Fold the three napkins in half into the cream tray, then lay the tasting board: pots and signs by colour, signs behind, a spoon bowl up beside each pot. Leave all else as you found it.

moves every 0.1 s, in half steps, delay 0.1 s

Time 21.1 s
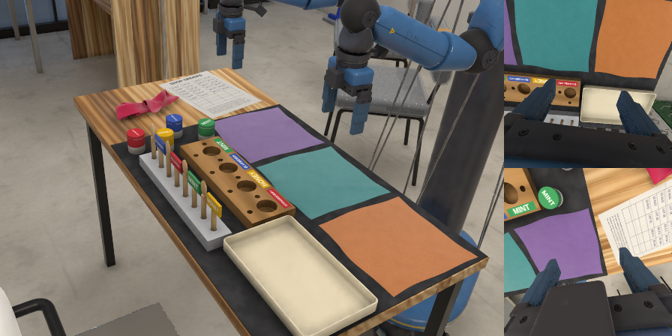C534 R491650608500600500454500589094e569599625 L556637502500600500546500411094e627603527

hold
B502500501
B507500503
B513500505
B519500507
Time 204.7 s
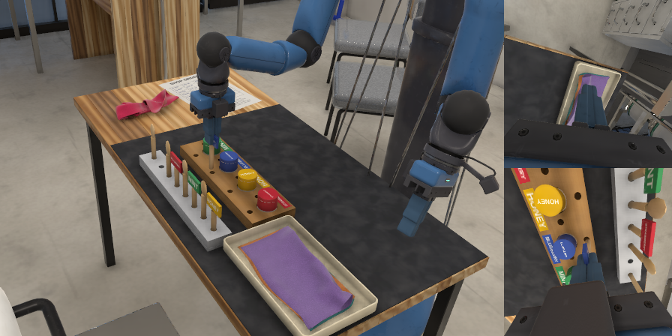C534 R485669528500600500415500447005e540628583 L577655433470591473432459439000e623633517

R501502502
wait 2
R500500500
R500502500
R501504502
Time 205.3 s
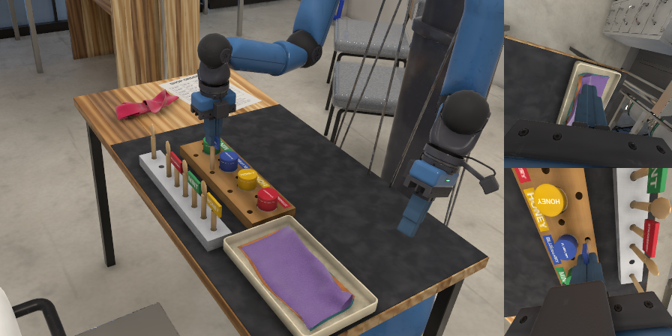C534 R485670528500600500415500447005e540628583 L577655433470591473432459439000e623633517

R501506502
R500506500
R500506500
R500508500
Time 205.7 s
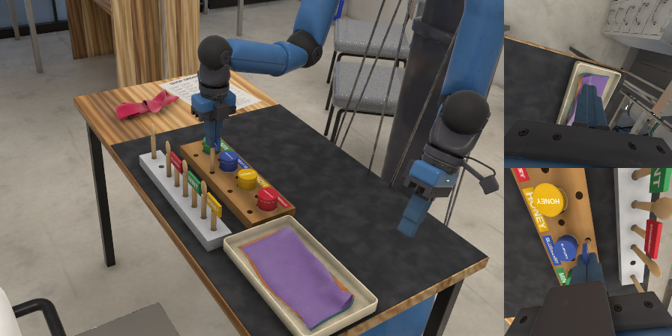C534 R485671528500600500415500447005e541628584 L577655433470591473432459439000e623633517

R500508500
R500508500
R501508502
R501508502
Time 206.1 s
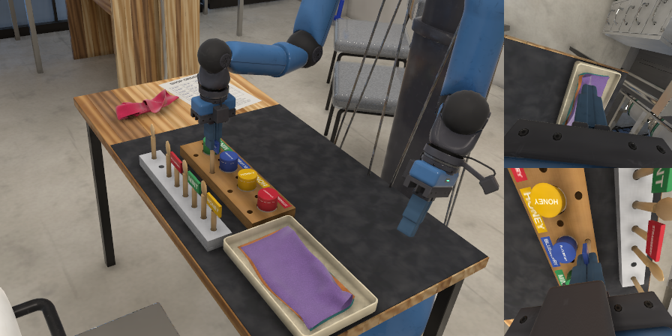C534 R485673528500600500415500447005e541628584 L577655433470591473432459439000e623633517

R500508500
R500508500
R500506500
R500508500
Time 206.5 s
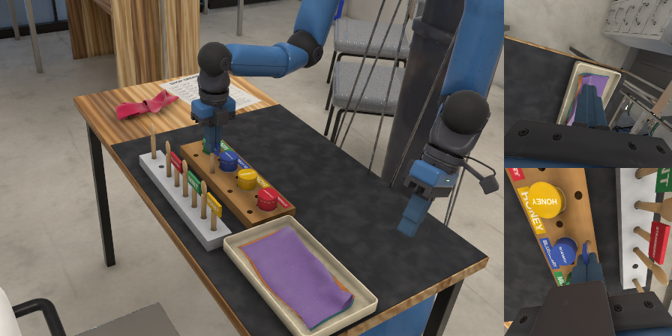C534 R485675528500600500415500447005e541629584 L577655433470591473432459439000e623633517

R500508500
R500508500
R500508500
R500506500
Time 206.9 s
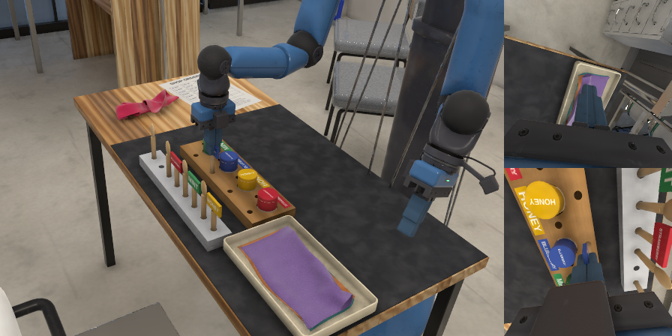C534 R485677528500600500415500447005e541629584 L577655433470591473432459439000e623633517

hold
R501502502
hold
hold
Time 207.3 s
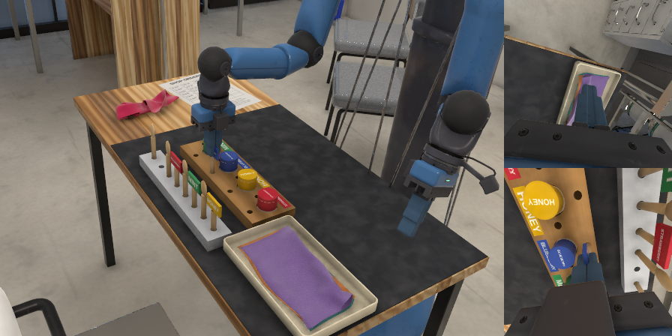C534 R485677528499600500415499447005e541629584 L578655433470591473432459439000e623633517

R500502500500500500519
hold
hold
hold
hold
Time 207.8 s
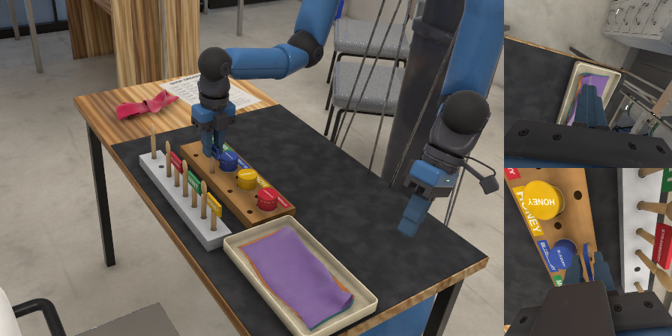C534 R485678528499600500415499447024e542629584 L577655433470591473432459439000e623633517

hold
hold
hold
hold
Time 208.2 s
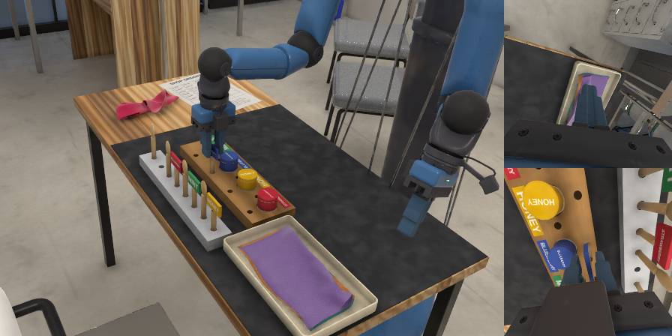C534 R485678528499600500415499447024e542629584 L577655433470591473432459439000e623633517

hold
hold
R500496500
R500490500
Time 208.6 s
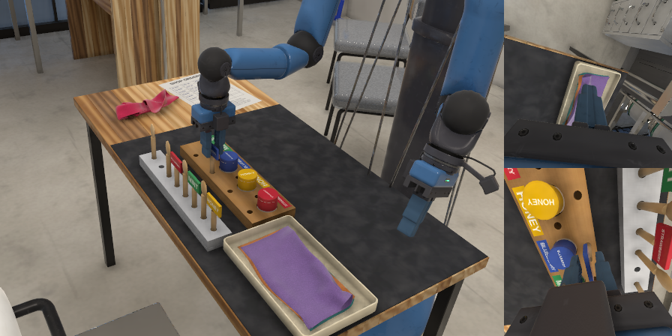C534 R485678528499600500415499447024e542629584 L577655433470591473432459439000e623633517

R501484502
R501478502
R500472500502500499500
R499470498
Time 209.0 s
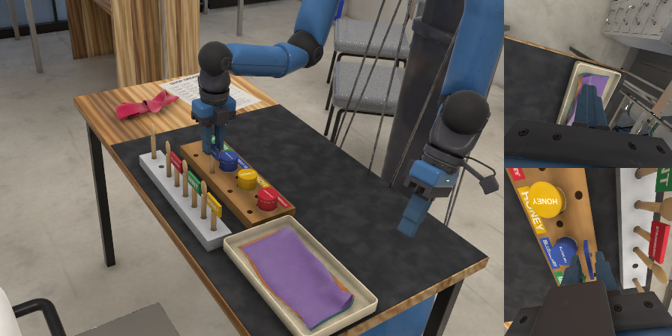C534 R485674528500600500415500447024e541629584 L577655433470591473432459439000e623633517

R495476494
R487482487
R468488469
R448492454
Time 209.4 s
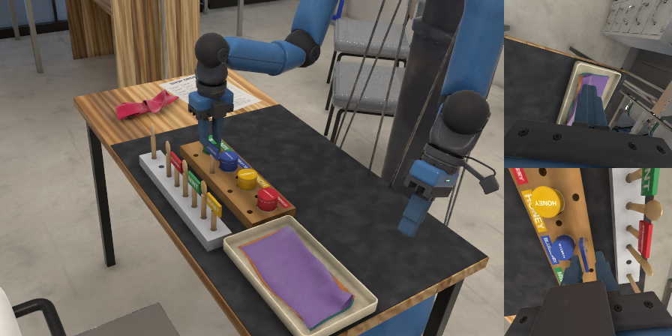C534 R483669526500600500415500447024e539628582 L578655433470591473432459439000e623633517

R444494452
R449496459
R457500468
R463500476
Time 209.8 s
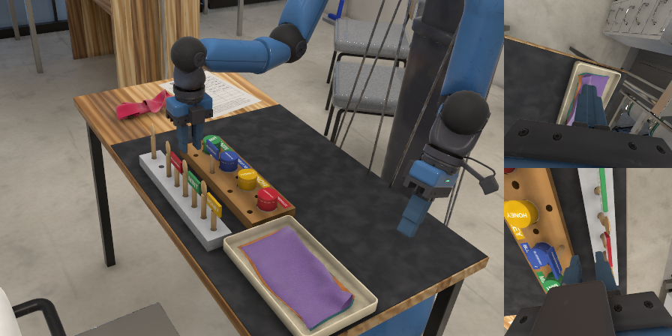C534 R471668516500600501416501447024e529621572 L577655433470591473432460439000e623633517

R472502484
R481502489
R488502494
R492500496
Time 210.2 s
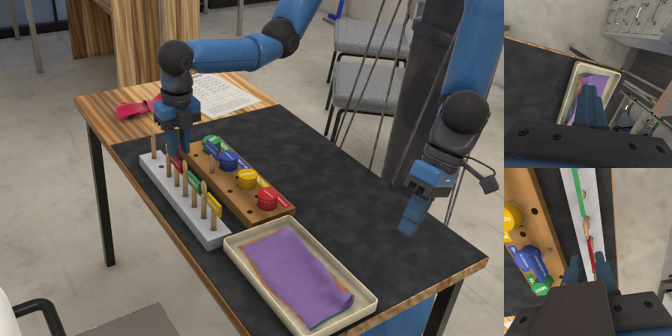C534 R466669513500600501415500447024e523616568 L577655433470591473432459439000e623633517

R496500498
hold
hold
R500504500
R500508500
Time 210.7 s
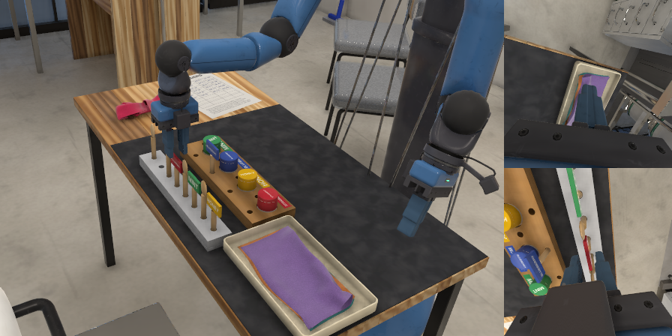C534 R465669512500600500415500447024e523616567 L577655433470591473432459439000e623633517

R503512500
R503516500
R500520500
R500522500498502501500
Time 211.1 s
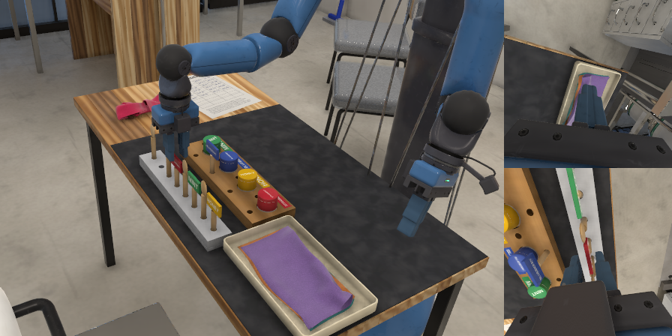C534 R465671512500600501415500447024e523616567 L577655433470591473432459439000e623633517

R501522502
R500520500
R500512500
R500508500
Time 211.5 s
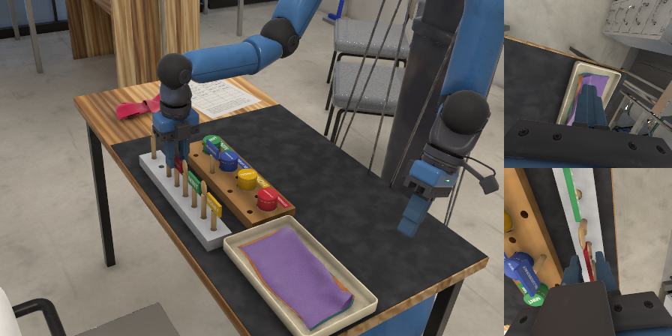C534 R465676512500600500415500447024e523616567 L577655433470591473432459439000e623633517

hold
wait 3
R500500500500500500495
hold
R500498500
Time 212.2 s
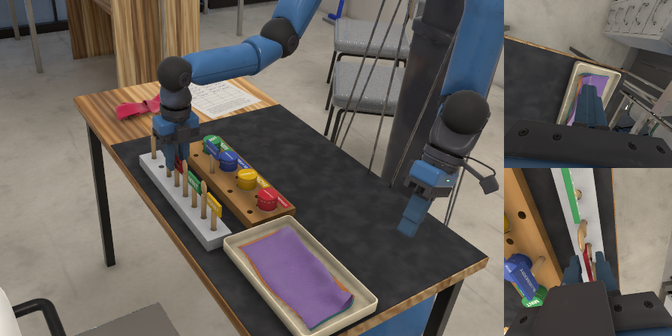C534 R465678512500600500415500447024e523616568 L577655433470591473432459439000e623633517

hold
R500500500500500500495
R500500500500500500495
R500498500500500500495
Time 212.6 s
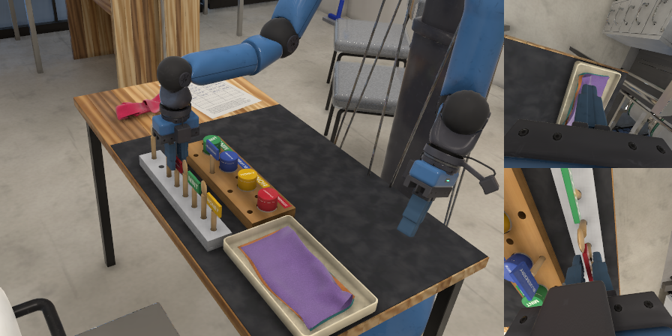C534 R465677512500600500415500447014e523616567 L577655433470591473432459439000e623633517

R500498500500500500495
hold
R501500502500500500497
hold
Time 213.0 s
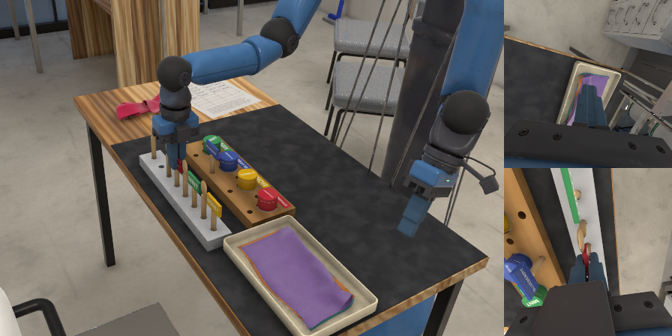C534 R465677512500600500415500447005e523616567 L577655433470591473432459439000e623633517

hold
R500500500
R500500500500500500497
hold
hold
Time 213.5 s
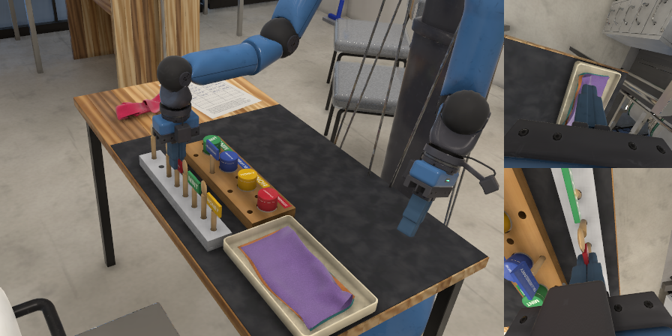C534 R465677512500600500415499447005e523616568 L577655433470591473432459439000e623633517

R500498500500500500505
R500496500
R500492500
R500488500
R500484500
R500480500500498497500
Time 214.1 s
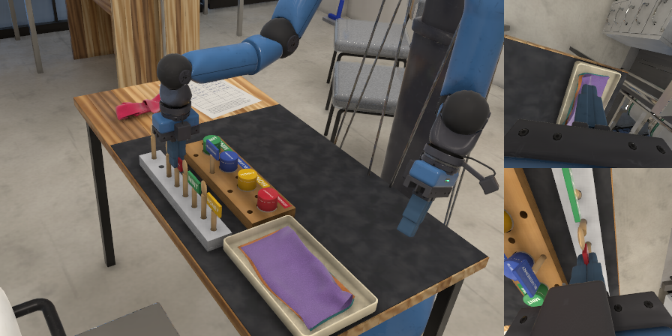C534 R465676512500600500415499447005e523616568 L577655433470591473432459439000e623633517

R500480500
R500480500
R504482502
R505484503
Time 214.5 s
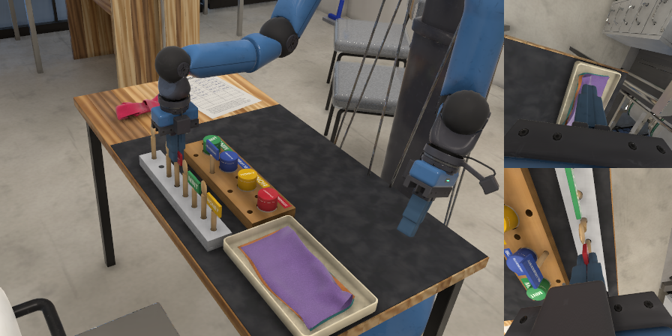C534 R465671512501600500415501447005e523616567 L577655433470591473432459439000e623633517

R513486507
R524490511
R536496513
R544498511
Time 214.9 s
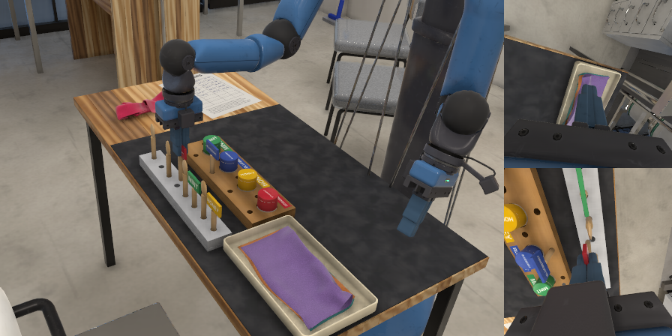C534 R468668514501600500415500447005e525618569 L577655433470591473432459439000e623633517

R544500504
R539500494
R537500479
R538500462500500500500
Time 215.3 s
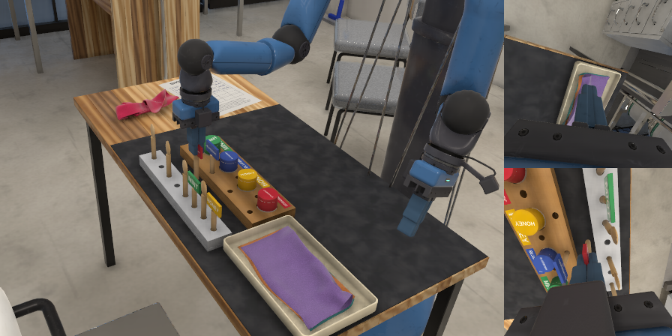C534 R477668514500600500415500447005e531622572 L578655433470591473432459439000e623633517

R542500446
R544500437
R545498431
R543498432
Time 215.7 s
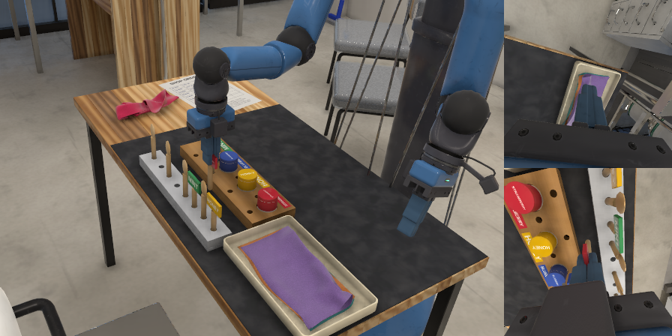C534 R486669503500600500415500447005e534620567 L577655433470591473432459439000e623633517

R541498439
R541500449
R539498466
R538498483
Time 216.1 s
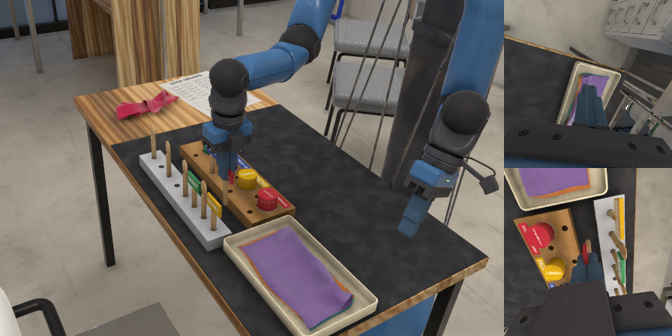C534 R496668490500600500415500447005e535617559 L577655433470591473432459439000e623633517

R540498496
R543500506
R539502510
R526502510
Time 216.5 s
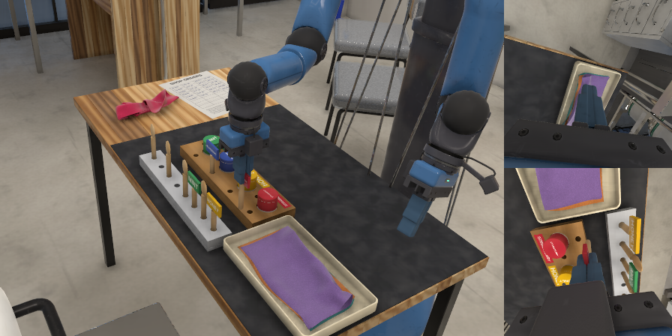C534 R505668488500600500415500447005e540618560 L577655433470591473432459439000e623633517

R516506508
R508506504
R502506503
hold
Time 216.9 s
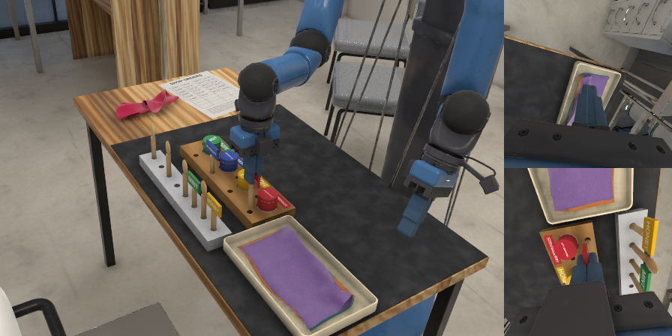C534 R509669490500600500415500447005e542620562 L577655433470591473432459439000e623633517

R501502502
R501500502
hold
hold
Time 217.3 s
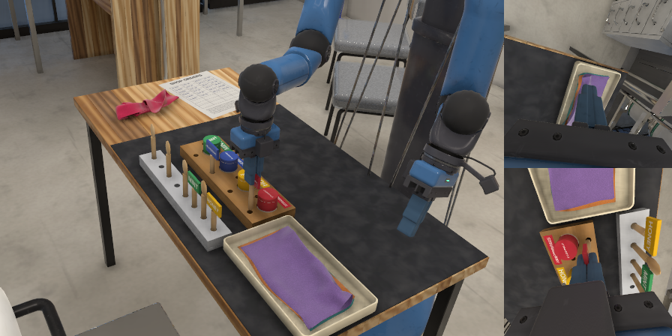C534 R509670490500600500415500447005e542621562 L577655433470591473432459439000e623633517

hold
R499502498
R497504500
R497504500
R500506500
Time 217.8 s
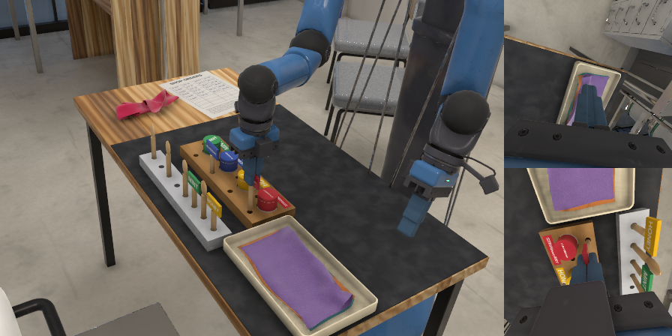C534 R509671490500600500415500447005e542620562 L577655433470591473432459439000e623633517

R500508500
R500508500
R500506500
R501506502
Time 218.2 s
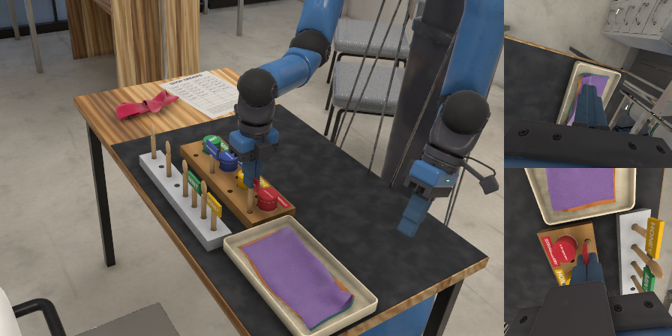C534 R509672490500600500415500447005e542620562 L577655433470591473432459439000e623633517

R501508502
R500508500
R500508500
R500506500
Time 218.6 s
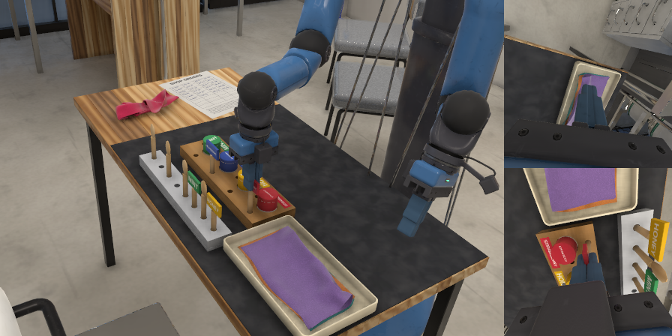C534 R509674490501600500415500447005e542621562 L577655433470591473432459439000e623633517

R500506500
R500508500
R500508500
R500508500
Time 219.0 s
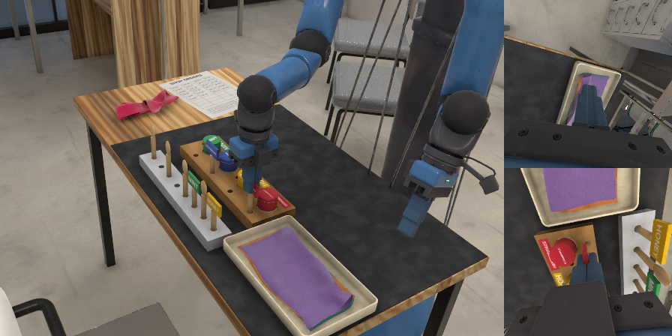C534 R509676490500600500415500447005e542621562 L577655433470591473432459439000e623633517

R500506500
R500506500
hold
R500500500
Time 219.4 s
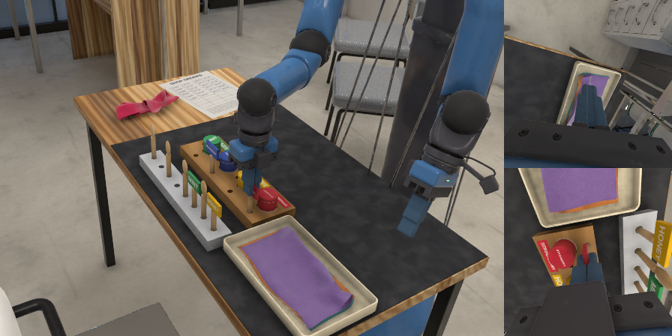C534 R509677490500600500415500447005e542621562 L577655433470591473432459439000e623633517

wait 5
R501500502500500500519
hold
hold
hold
hold
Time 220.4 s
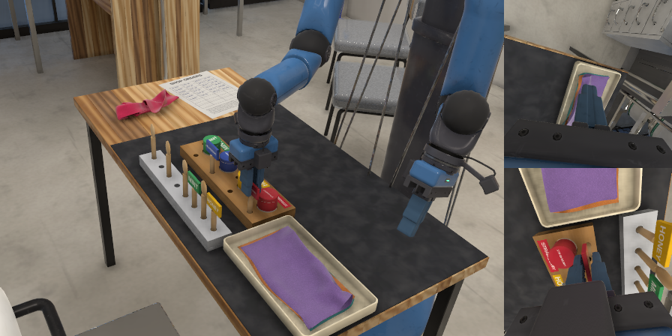C534 R509677490500600500415500447022e542621562 L577655433470591473432459439000e623633517

hold
hold
hold
R500494500
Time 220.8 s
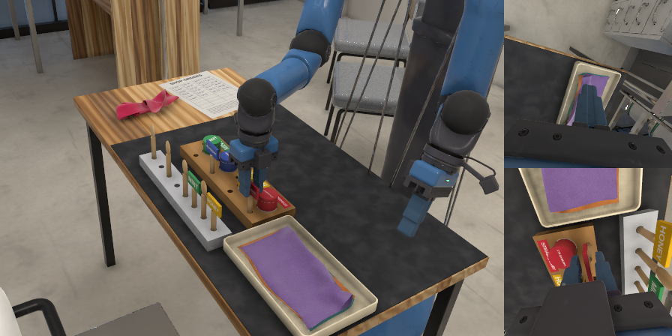C534 R509677490500600500415500447024e542621562 L577655433470591473432459439000e623633517

R500490500
R500484500
R500478500
R499474498
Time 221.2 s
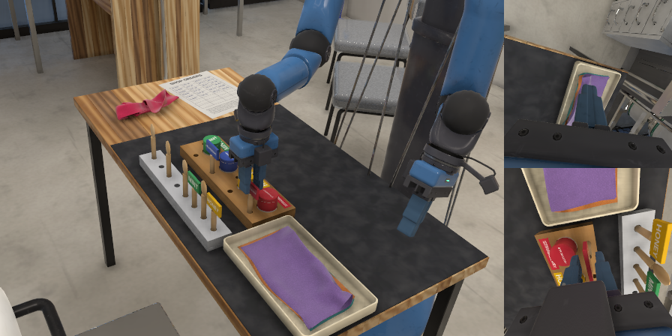C534 R509675490500600500415500447024e542621562 L577655433470591473432459439000e623633517

R499472498
R495476494
R486482486
R468488467
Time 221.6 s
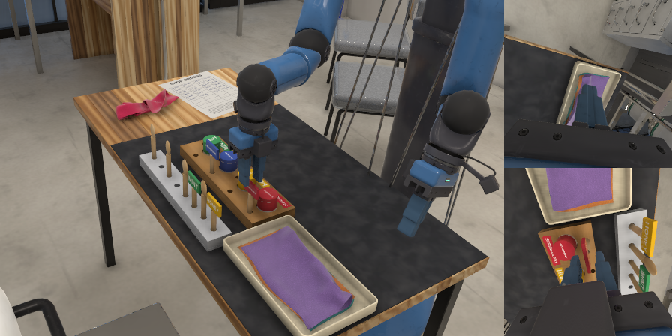C534 R508669489500600500415500447024e542620561 L577655433470591473432459439000e623633517

R452492449
R447494450
R449496459
R457500468498500501500
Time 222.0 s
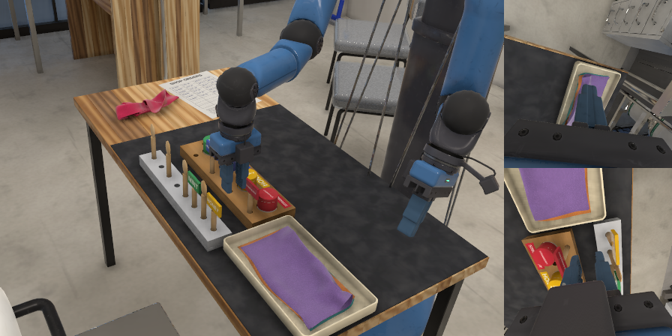C534 R498668479501600500415501447024e535611551 L577655433470591473432459439000e623633517

R466500476
R475502484
R481502489
R487502493
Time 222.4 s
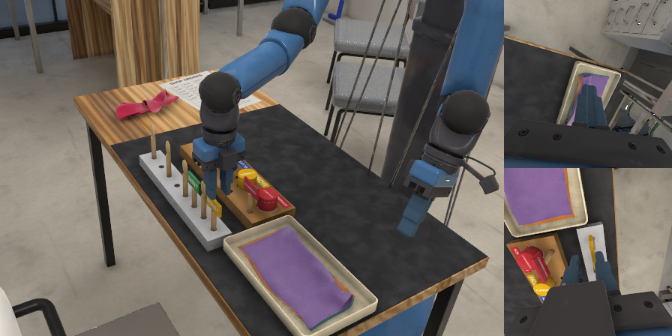C534 R491668474500600500415500447024e529602544 L577655433470591473432459439000e623633517

hold
R499500498
R500500500
hold
hold
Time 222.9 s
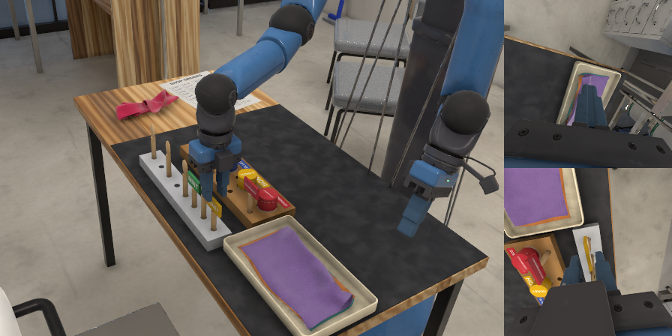C534 R489669473500600500415500447024e528600543 L577655433470591473432459439000e623633517

R500502500
R500506500
R500512500
R501518502
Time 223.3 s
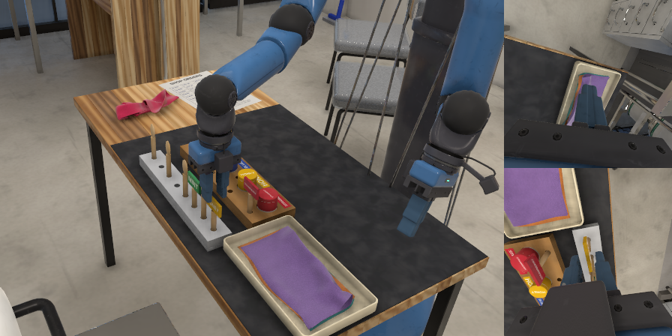C534 R489670473500600500415500447024e528600543 L577655433470591473432459439000e623633517

R501520502
R501522502
R500520500
R500518500
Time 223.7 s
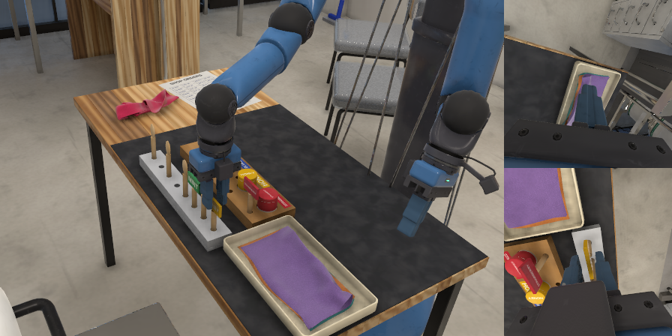C534 R490675473500600500415500447024e527599542 L577655433470591473432459439000e623633517

R500512500
R500508500
hold
R500502500501500502500
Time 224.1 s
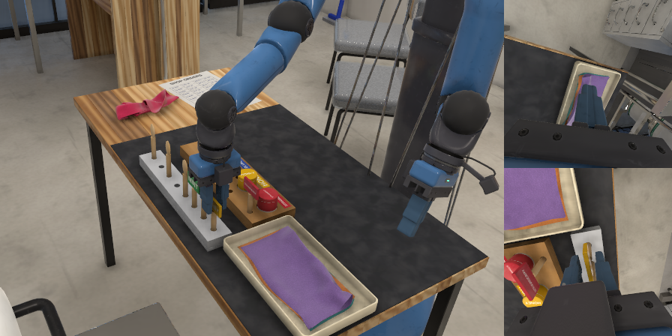C534 R490677473500600500415500447024e527598541 L577655433470591473432459439000e623633517

R500500500
hold
R500498500500500500495
hold
R500500500
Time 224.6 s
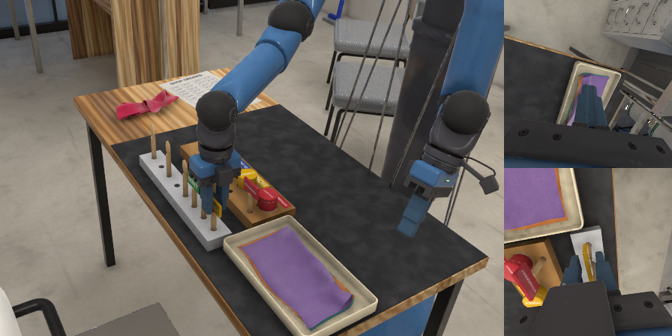C534 R489677473500600500415500447024e527597541 L577655433470591473432459439000e623633517

hold
R500500500500500500495
hold
R500498500500500500495
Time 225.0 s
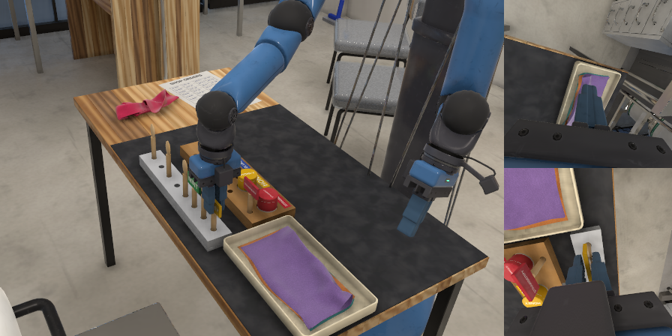C534 R489677473500600500415500447015e527597541 L577655433470591473432459439000e623633517

hold
R501500502500500500497
hold
R501500502500500500497
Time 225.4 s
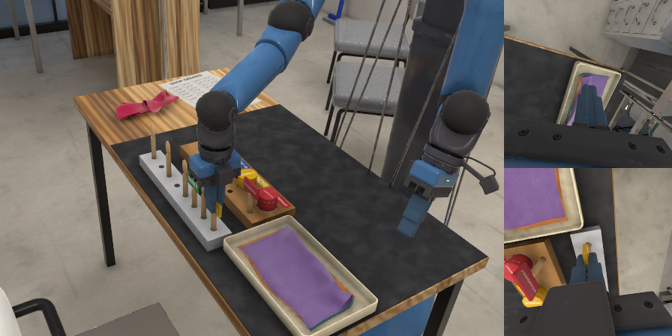C534 R489677473500600500415500447005e527597541 L577655433470591473432459439000e623633517

R500500500
hold
R500500500500500500505
hold
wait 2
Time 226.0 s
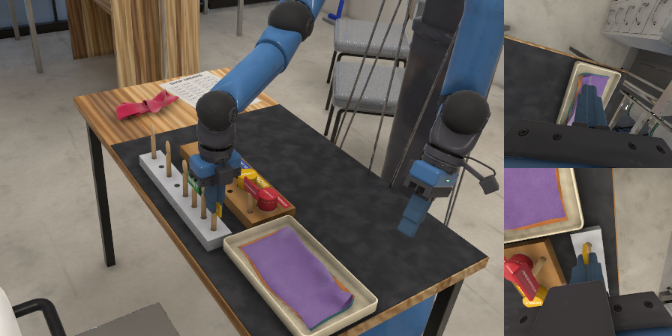C534 R489677473500600500415500447005e527597541 L577655433470591473432459439000e623633517

hold
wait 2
R500498500
R500496500
R500492500
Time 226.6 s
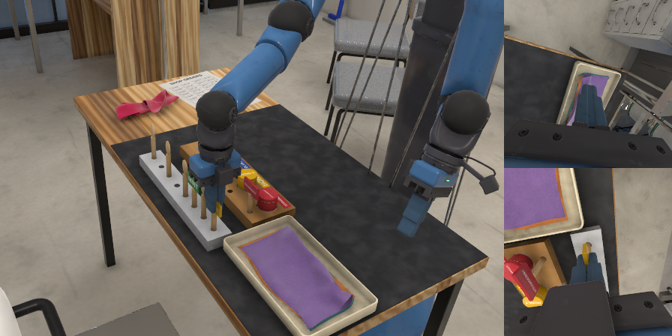C534 R489677473500600500415500447005e527597541 L577655433470591473432459439000e623633517

R500488500
R501484502
R501480502499502498500
R500480500
